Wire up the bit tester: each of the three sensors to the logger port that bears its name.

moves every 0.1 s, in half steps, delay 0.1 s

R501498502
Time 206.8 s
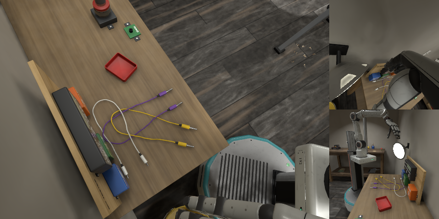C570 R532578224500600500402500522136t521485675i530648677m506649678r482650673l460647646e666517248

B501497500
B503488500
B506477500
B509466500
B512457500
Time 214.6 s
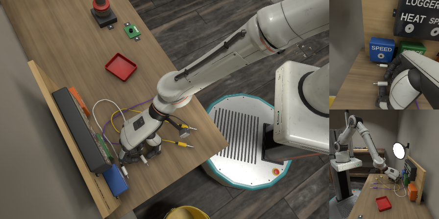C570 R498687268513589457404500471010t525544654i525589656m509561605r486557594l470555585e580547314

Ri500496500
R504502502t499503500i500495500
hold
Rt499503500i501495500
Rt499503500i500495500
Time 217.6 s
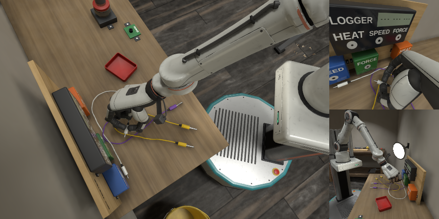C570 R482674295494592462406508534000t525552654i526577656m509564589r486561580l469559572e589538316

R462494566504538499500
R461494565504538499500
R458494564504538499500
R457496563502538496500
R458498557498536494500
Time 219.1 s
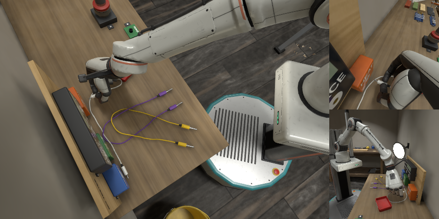C570 R456676322482591462449524582000t525552654i526577656m509564589r486561580l469559572e575553320

R500498500
R494498495502502499500m500500501
R486498491
R484498489
R488498491
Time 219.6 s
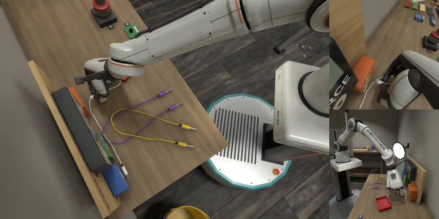C570 R454676321482591463450524583000t525552654i526578657m509565589r485561579l469560572e574555319

R486498491
R490498493
R496498498
Rt501509496i502491495
Rt501511495i502489494
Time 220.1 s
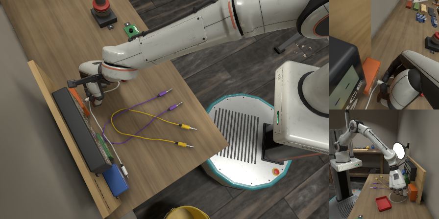C570 R451676319482591463450524583000t525552654i526578657m509565589r485561579l469559572e573557318

Rt501512494i502488493
Rt502517492i504483490m500499501
Rt503525486i505476484r500500501l501500501
R499496498500502500500
R495496496t504526485i506475483r500500499l501500500
R492496493500504500500m500501499r500500499
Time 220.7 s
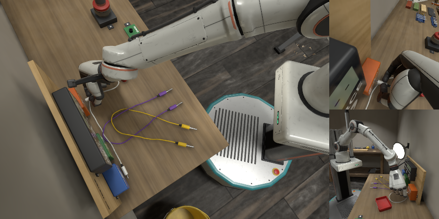C570 R451676319482591463451524583000t525553655i526578657m509564590r485561580l469560573e572558318

R491496492
R490496493500504500500
R487496492500506503500
R486496491500506503500
R488496491500504500500
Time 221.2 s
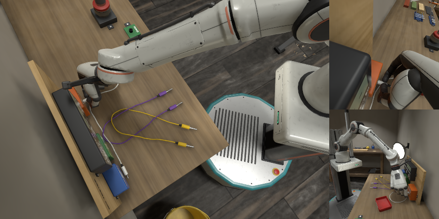C570 R449676318480591463454524586000t524553654i526578657m509564589r486561579l469560572e571560317

R486494491500504500500
R482494489501506502500
R482494489
hold
hold
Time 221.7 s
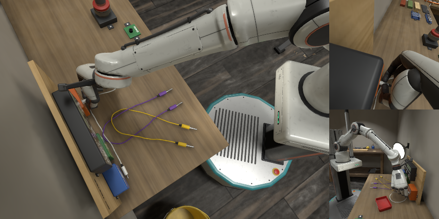C570 R448676317479591465458524588000t520554654i526578657m509564589r486561579l469560572e570561316

R489494496500498500500
R494494499500494500500
R498494501501492502500
R504494502501492502500
R504494502500496500500
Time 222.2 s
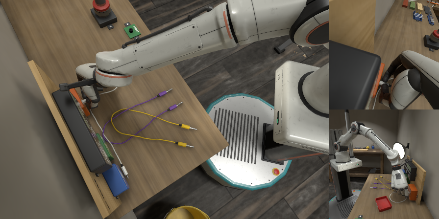C570 R448676317480591464454524585000t521554654i526578657m509564589r486561579l469560572e571560317

hold
hold
R500496500t505522488i505478486
Rt502509496i502490495
Rt500499500i500501500
hold
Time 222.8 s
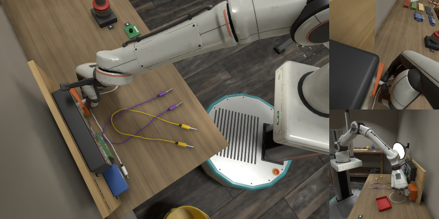C570 R448676317480591464454524585000t521553654i526578657m509564589r486561579l469560572e571560317

Rt500498500i500502500
R504496502t500497500i499502500
R512484506t500495500i499505500m500500501r500500501l500500501
R518472511t502491500i499510499m500499507r500500504l500499502
R524470515i499510499m500499508r500499506l501497507
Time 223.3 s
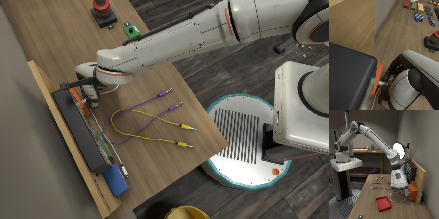C570 R449674318480591464454524585004t521548654i525583657m509564589r486561580l469559573e573557317

R526476515t502495500m500500508r500497510l501498504
R518486511i500502500m500500508l501498507
Rt501500500m500499507r500499503l501499506
Rm500498506r500500503l501499506
Rm499500502
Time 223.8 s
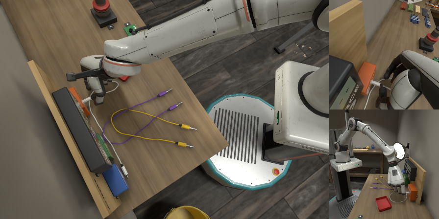C570 R453670321480591464454524585014t524542654i525591657m509563603r486558590l470556583e576553318

R506496501t500497500i499502500m500500502
R524482505498500501500t500492500i499508500m500500501r500499502
R544466509498500504500t498487506i497513506
R558460501491498514500t495486515i497516516
R564470484483498523500t497485520i498516520
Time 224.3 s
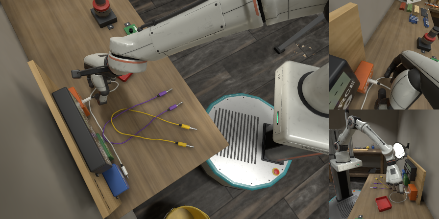C570 R459665322477590462453524585029t523532658i522602661m509562605r486557594l470556585e583543319

R559482473478500524500t502483515i500514513
R550490467475500524500t501487507i500510505
R535498471478500517500
R523502480484498509500t501496500i500503500
R518504481488498507500t502498500
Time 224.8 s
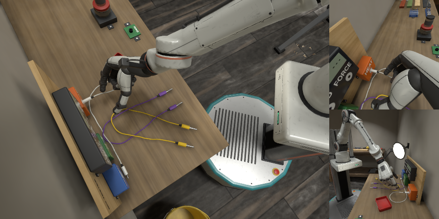C570 R471661314461575446447530579058t521512677i521621678m509562605r486557594l470556585e593535321

R521504479488498507500t499499500
R521502479486498508500t498500500
R520504477490496510500
R519504478496496511500
R516504478498498511500
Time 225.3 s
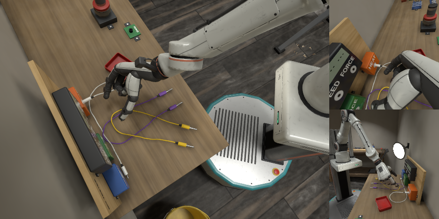C570 R475661308457566438443533575060t521511677i521622678m509562605r486557594l470556585e594534321

R516504478498498511500
R516502478498498511500
R516502475504500512500
R518504471511502514500
R517506470515502514500
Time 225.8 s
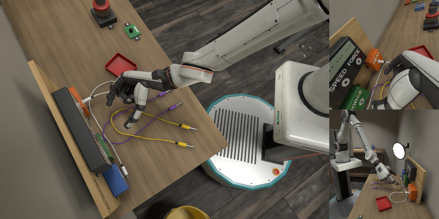C570 R478662302451561438439527575060t521511677i521622678m509562605r486557594l470556585e594534319

R516506468520504513500
R513506465524506512500
R512508463528508511500
R511510464530512507500
R507512462531516504500
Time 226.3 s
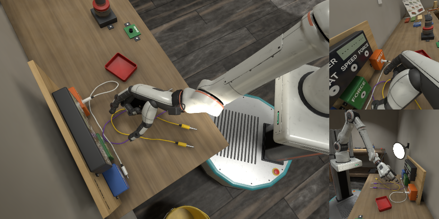C570 R482664294441566454440503580060t521511677i521622678m509562605r486557594l470556585e593535309

R501514459530518503500
R495516461524516502500
R486518465513510500500
R482516473506506501500
R489508488
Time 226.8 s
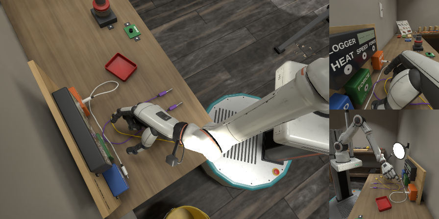C570 R480670285435573480452481586060t521511677i521622678m509562605r486557594l470556585e589544292

hold
hold
hold
R486504491
R470510483
